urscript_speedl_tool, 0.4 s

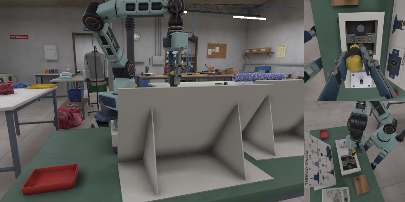R 95 63 786, 0 100 0, 46 0 -89, 31. Base. Camera 318, 0 20 98, 100 0 0

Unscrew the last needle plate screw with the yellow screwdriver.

speedl(in_tool([-0.005, 0.033, 0.003, 0.02, -0.01, 2.07]), a=5)
rq_move(255)
set_base([0.000, 0.000, 0.000])
